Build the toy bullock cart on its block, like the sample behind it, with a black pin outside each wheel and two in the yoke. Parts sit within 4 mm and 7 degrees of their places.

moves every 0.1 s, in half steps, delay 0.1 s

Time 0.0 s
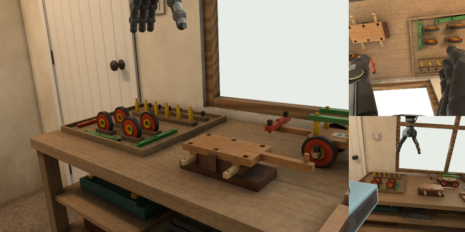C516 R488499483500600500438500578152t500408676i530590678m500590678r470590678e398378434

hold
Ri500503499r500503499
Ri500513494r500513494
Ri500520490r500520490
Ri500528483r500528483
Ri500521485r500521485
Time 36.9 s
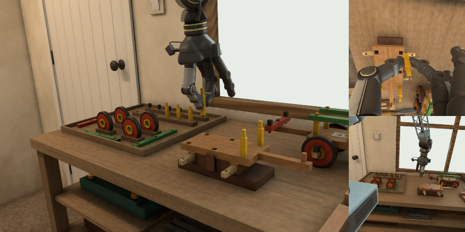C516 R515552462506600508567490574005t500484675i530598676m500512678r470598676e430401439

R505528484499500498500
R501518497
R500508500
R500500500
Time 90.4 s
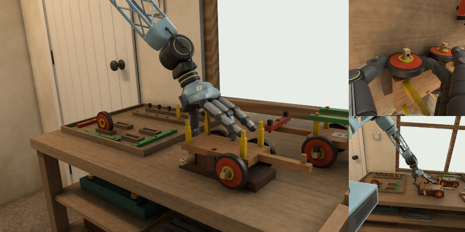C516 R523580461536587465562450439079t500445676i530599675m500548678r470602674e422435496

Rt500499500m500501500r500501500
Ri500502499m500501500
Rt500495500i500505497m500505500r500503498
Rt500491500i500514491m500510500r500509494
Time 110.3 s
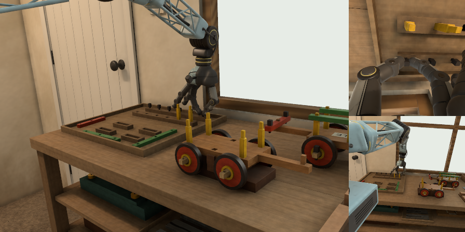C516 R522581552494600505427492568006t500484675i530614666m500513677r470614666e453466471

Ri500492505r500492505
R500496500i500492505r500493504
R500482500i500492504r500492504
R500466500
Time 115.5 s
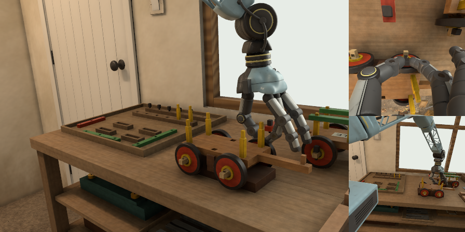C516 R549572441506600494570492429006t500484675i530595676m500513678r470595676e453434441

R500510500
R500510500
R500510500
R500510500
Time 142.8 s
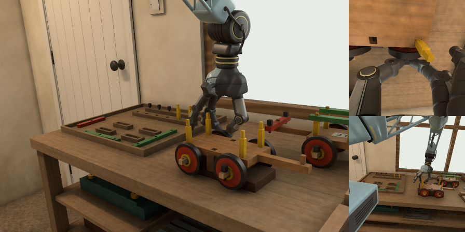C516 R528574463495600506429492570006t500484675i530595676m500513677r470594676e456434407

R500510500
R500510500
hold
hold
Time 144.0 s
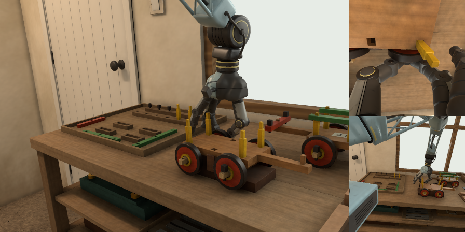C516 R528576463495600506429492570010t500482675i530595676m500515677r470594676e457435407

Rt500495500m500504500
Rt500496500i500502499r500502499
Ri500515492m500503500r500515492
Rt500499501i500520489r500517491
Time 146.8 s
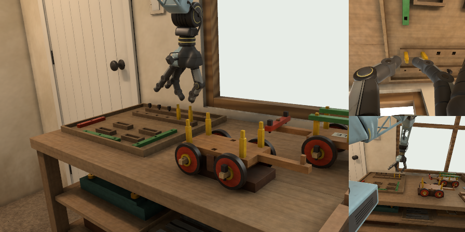C516 R505562537494600505428492569022t500476676i530622659m500522678r470625657e450435452

R460516618500498500500
R459520616
R461522611
R463522598
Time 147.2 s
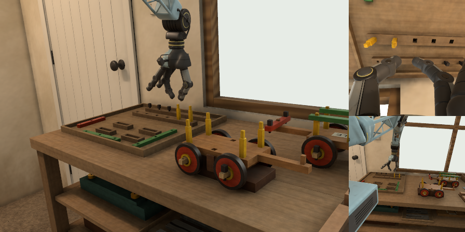C516 R496566561494600505427492568022t500476676i530622659m500522678r470625657e446445470

R469526581
R477530565502498499500
R486530544
R492530523
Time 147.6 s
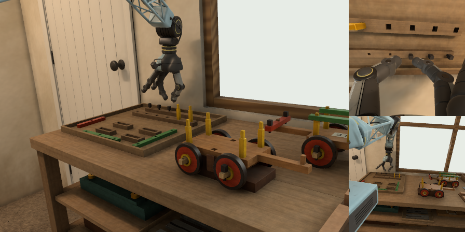C516 R490571579494600505427492568022t500476676i530622659m500522678r470625657e441455484

R497522506
R498510501
hold
hold
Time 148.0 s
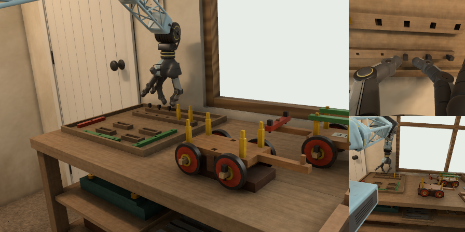C516 R489576583494600505427492568022t500476676i530622659m500522678r470625657e441460487

R500500500
R500508500
R500520500
R502528499
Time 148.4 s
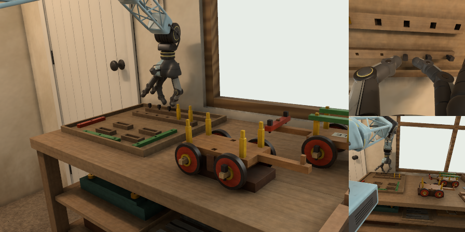C516 R489577583494600505427492568022t500476676i530622659m500522678r470625657e441460487

R500528500
R500518500
R500508500
hold
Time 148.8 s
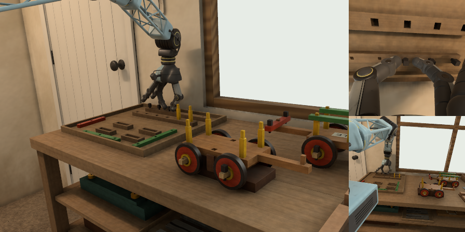C516 R489581583494600505427492568022t500476676i530622659m500522678r470625657e441463488

Rt500502500m500498500
Rt500505500m500495500
Rt500505500m500494500
Rt500505500m500494500
Rt500505500m500494500
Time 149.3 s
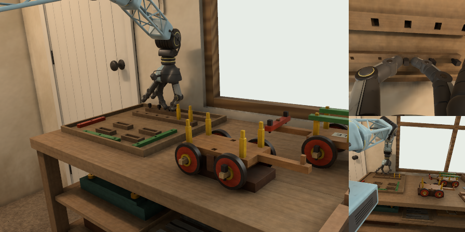C516 R489581583494600505427492568015t500480676i530622659m500518678r470625657e441463488

Rt500505500m500494500
Rt500503499i500502498m500494498
Rt500510495i500499501m500484492r500497503
Rt500516492i500495504m500474486r500493506
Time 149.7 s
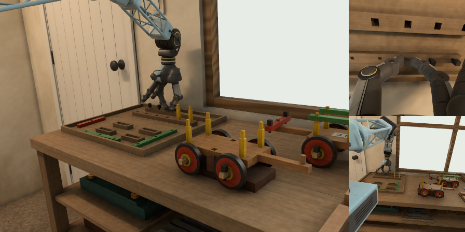C516 R489581583494600505427492568008t500483676i530622659m500514679r470625657e441463488

Rt500518491i500492506m500472485r500491508
Rt500519492i500491507r500492506
Rt500518492i500492506r500492506
Ri500492505r500493505
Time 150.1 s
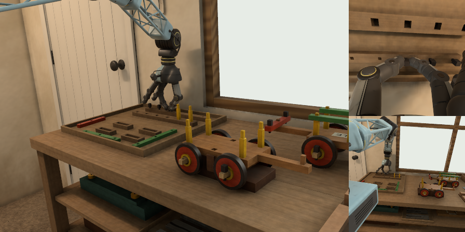C516 R489582583494600505427492568006t500484675i530615665m500513678r470616665e441463488

hold
Ri500495503
R500496500i500493504r500501499
R500482500
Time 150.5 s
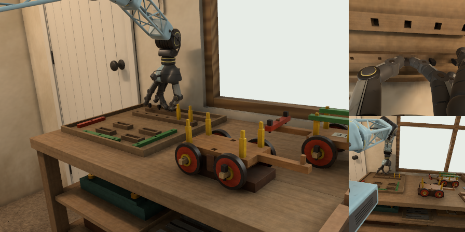C516 R489582583494600505427492568006t500484675i530606671m500513678r470606671e441463488

R500464500
R500450500i500497501
R500444496e500466484
R500442475i500497501e508452468
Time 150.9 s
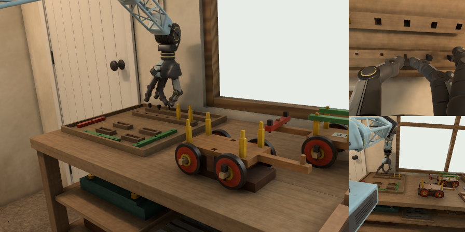C516 R489575583494600505427492568006t500484675i530600674m500513678r470603674e441459487

R503440448i500496502
R506440416
R506440396501502502500
R506442380
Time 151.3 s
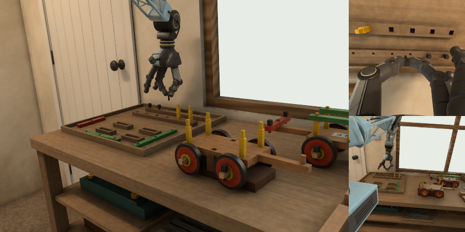C516 R489563573495600506427492568006t500484675i530596676m500513678r470603674e442445477

R508446374
R509450372
R508454370
R508458365498502501500
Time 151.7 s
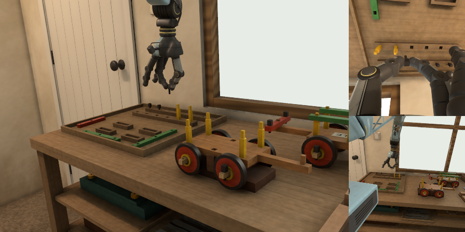C516 R491552548495600506427492568006t500484675i530595677m500513678r470603674e443426457

R508462365
R509464367
R509468367499502503500
R509472364e483456407
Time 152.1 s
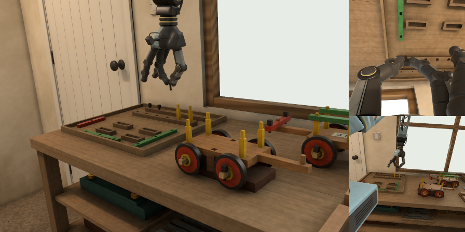C516 R492544520495600506428492569006t500484675i530595677m500513678r470603674e439411437

R508476363e481462408
R508480363
R507486364
R508492363498502501500
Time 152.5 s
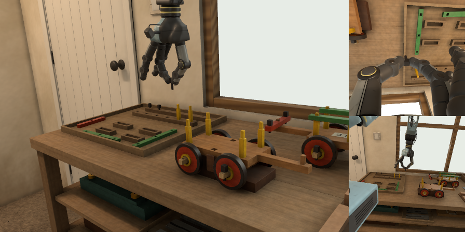C516 R494539492495600506428492569006t500484675i530595677m500513678r470603674e434402418

R508498363
R509510364
R509520367499502503500
R507540373
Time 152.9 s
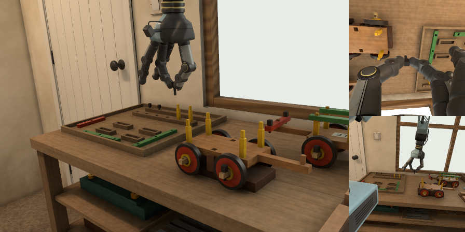C516 R496538463495600506429492570006t500484675i530595677m500513678r470603674e429398402

R507558382
R506576403
R505584431
R503582460
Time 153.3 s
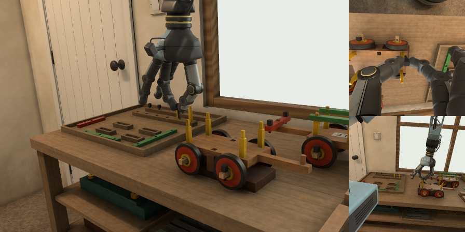C516 R497550439493600506430491571006t500484675i530595677m500513678r470603674e430401389

R501574481
R498556492499502498500
R499538498
R500518500
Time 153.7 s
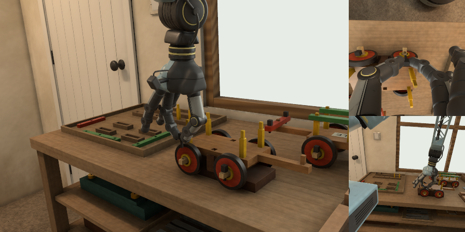C516 R497565433493600506430491571006t500484675i530595677m500513678r470603674e437409387

hold
R500500500
hold
hold
R499504503
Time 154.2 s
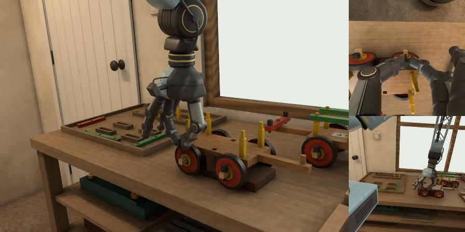C516 R497568432494600506430491571006t500484675i530595677m500513678r470603674e438411388

R500506504
R500510504
R502510503
R501510502
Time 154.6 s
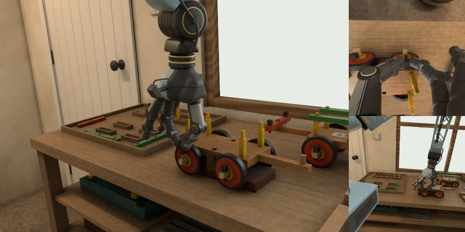C516 R497569433494600506430491571006t500484675i530595677m500513678r470603674e439411388

R501510502
R500510500
R500510500
R500510500
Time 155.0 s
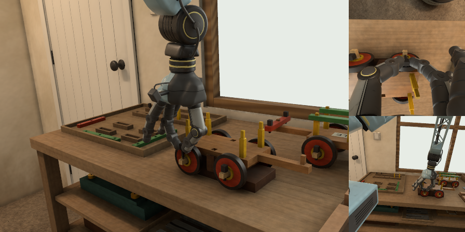C516 R498571434494600506430491571006t500484675i530595677m500513678r470603674e441413389

R500510500
R500510500
R500510500
R500512500
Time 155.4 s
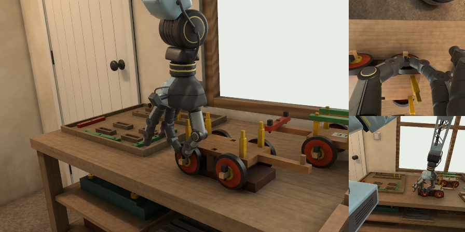C516 R498573433494600506430491571006t500484675i530595677m500513678r470603674e442414389

R498512501
R498510501
R500508500
R501506502
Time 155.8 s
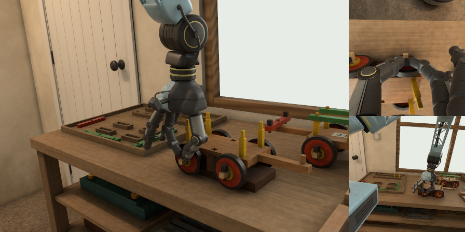C516 R498575433494600506430491571006t500484675i530595677m500513678r470603674e443416389

hold
hold
hold
hold
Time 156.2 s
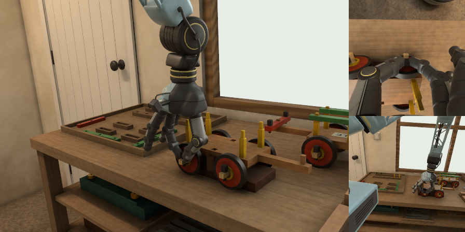C516 R498576434494600506430491571006t500484675i530595677m500513678r470603674e443416390

hold
hold
hold
Rt500509497m500485494r500503498
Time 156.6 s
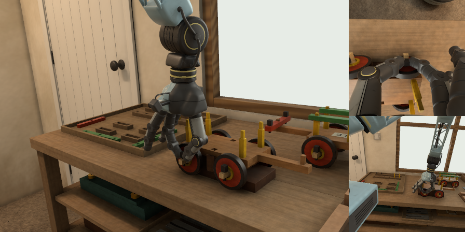C516 R498576434494600506430491571006t500484675i530595677m500513678r470603674e443416390

Rt500499500m500499500r500501500
Rm500501500
hold
Rt500500499m500500499r500501500
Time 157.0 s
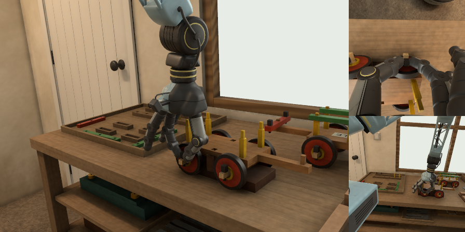C516 R498576434494600506430491571009t500482676i530595677m500514679r470602674e443416390

Rt500499499i500502499m500501499
Rt500495500i500505497m500506500r500503498
Rt500493500i500517491m500508500r500509494
Ri500517490m500506500r500516489
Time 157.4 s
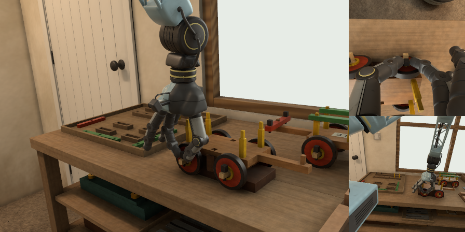C516 R498576434494600506430491571013t500480675i530596676m500517678r470603673e443416390

Rt500498500i500516490m500502500r500513491
Ri500513490r500507495
Ri500511491r500505496
Rr500505495
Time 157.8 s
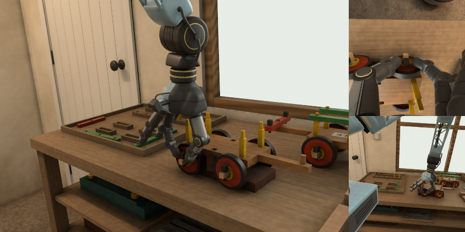C516 R498576434494600506430491571023t500476675i530617664m500522678r470616664e443416390

Ri500504496
Ri500502498r500505496
R497492499r500503497
R496478497
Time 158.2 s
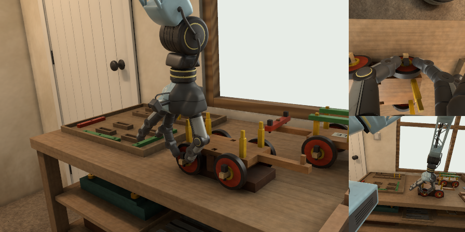C516 R498576434494600506430491571023t500476675i530624657m500522678r470617663e443416390

R495464496r500505496
R494456494r500508493e478474485
R494446497500504500500t500499500m500501500r500509492e470468487
R491436500498510501500r500505496
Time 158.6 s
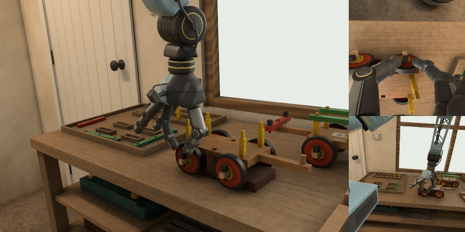C516 R497570433494600506430492571022t500476675i530624657m500522678r470620661e440412388

R492426518498518501500r500504496
R492418543498526501500r500502498
R492426573500532500500
R494442600497538499500
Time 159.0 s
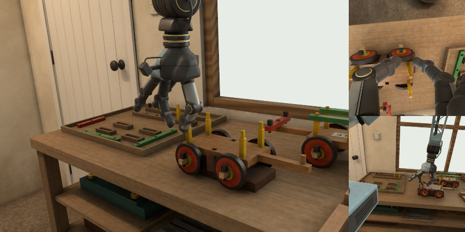C516 R495555437495600506440492579024t500475675i530624657m500522678r470624657e431402391

R497462618497542499500
R502476627498546501500
R501490630500546500500
R503500629500546500500
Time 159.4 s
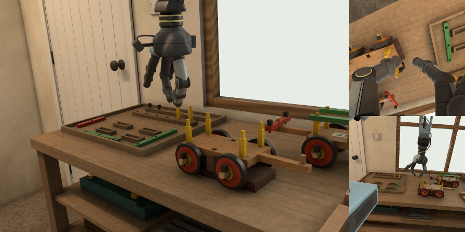C516 R495546460497600506466494594024t500475675i530624657m500523678r470625657e428397408

R503506629499548498500
R503512629501548497500
R502516627501548497500
R504520626502548499500
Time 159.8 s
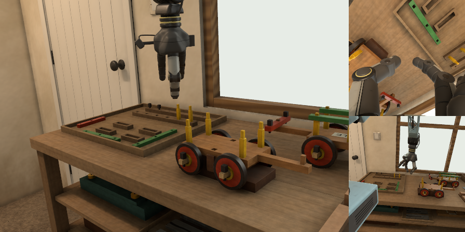C516 R495547487500600506500494600024t500475675i530624657m500523678r470625657e430399428

R505524628502548499500
R504528626503546496500
R503532624503544496500
R504534623503542498500
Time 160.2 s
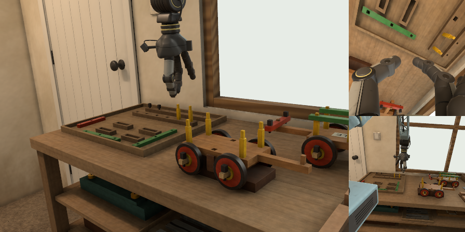C516 R496551513502600506534494594024t500475675i530624657m500523678r470625657e431407450

R507536615503540498500
R507536604501534497500
R505534587501528497500
R503534571503520498500
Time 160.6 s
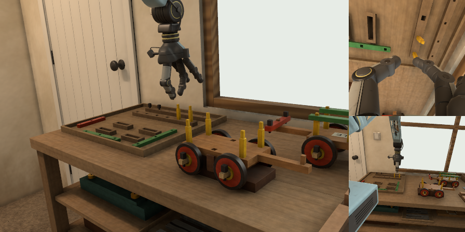C516 R497559537505600506560492580024t500475675i530624657m500523678r470625657e430418469

R504532548503512498500
R503528526
R500520509
R499510503
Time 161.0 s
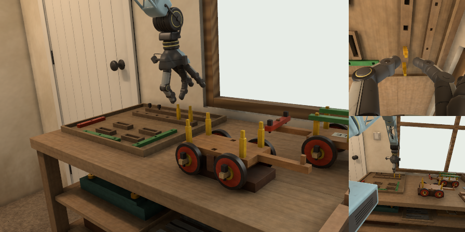C516 R498565549506600506568491573024t500475675i530624657m500523678r470625657e430426478

R500502500
hold
hold
R501516497
R503532496
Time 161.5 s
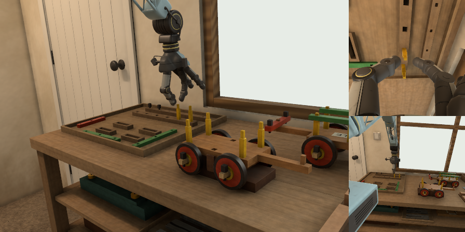C516 R498567549506600507567491573024t500475675i530624657m500523678r470625657e431427479

R503546496
R502546499500502500500
R499540498
R500528500e511516499
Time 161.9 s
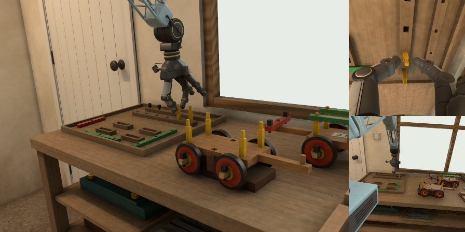C516 R499575549506600507568491573024t500475675i530624657m500523678r470625657e433432480

R499516498
hold
hold
Rt500501500m500498500
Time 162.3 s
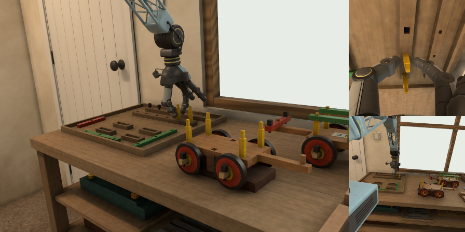C516 R498579549506600507568491573024t500475675i530624657m500523678r470625657e434434480

Rt500504500m500495500
hold
Rt500504500m500495500
Rt500504500m500495500
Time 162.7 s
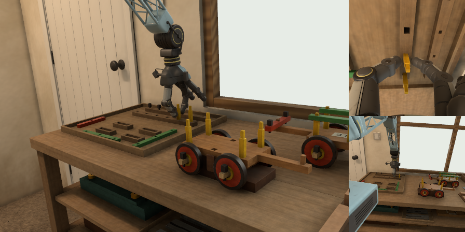C516 R498579549506600507568491573018t500478675i530624657m500519678r470625657e434434480

Rt500504501m500495500
Rt500504501m500495500
Rt500504500m500495500
Rt500505498i500499501m500491497r500499501
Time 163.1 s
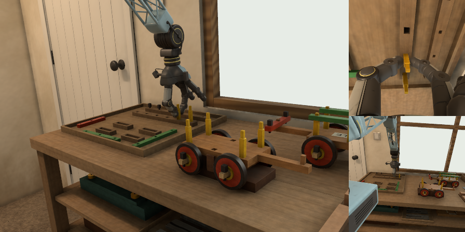C516 R498579549506600507568491573010t500481676i530624657m500514678r470625657e434434480

Rt500515493i500496504m500476488r500494505
R500500500t500524487i500493506m500463477r500493506
Rt500526486i500492506m500461475r500492506
Rt500526486i500492506m500460475r500492506
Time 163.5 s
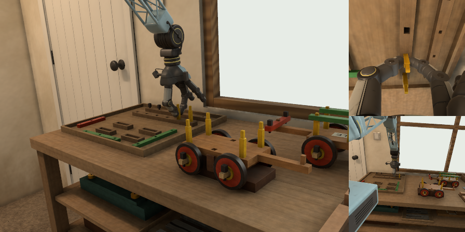C516 R498579549506600507568491573005t500483675i530621660m500512678r470620661e434434480

Rt500526487i500492506r500492506
Ri500492505r500492505
Ri500492505r500492505
Ri500492505r500492505
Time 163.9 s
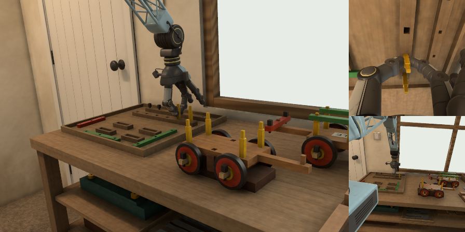C516 R498579549506600507568491573005t500484675i530611668m500512678r470611668e434434480

R500496500i500492505r500492505
R500482500i500492505r500492505
R500466500i500493504r500494503
R500452500
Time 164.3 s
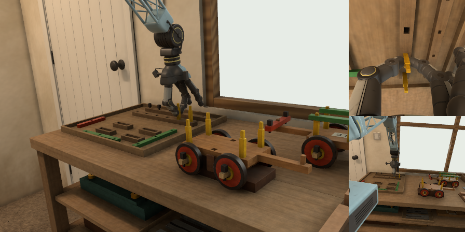C516 R498577549506600507568491573005t500484675i530601674m500512678r470601674e434433480

R501444497
R506440483r500498501
R512440464
R520444434
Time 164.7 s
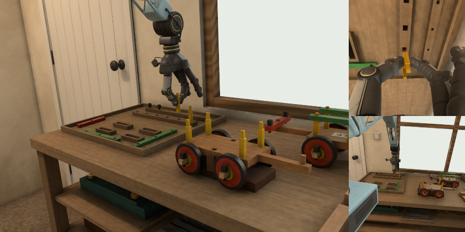C516 R499566548507600507568491573005t500484675i530597676m500512678r470597676e432426477

R527448409
R534456392
R537464386500502500500
R536472384
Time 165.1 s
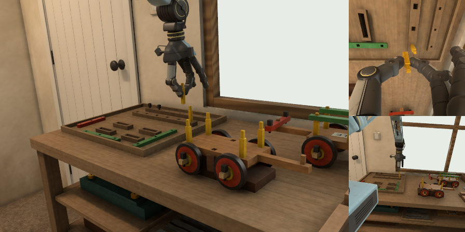C516 R504556530507600507568490573005t500484675i530597676m500512678r470596676e432416465

R538474383
R537478381
R539482380500502500500
R536486379
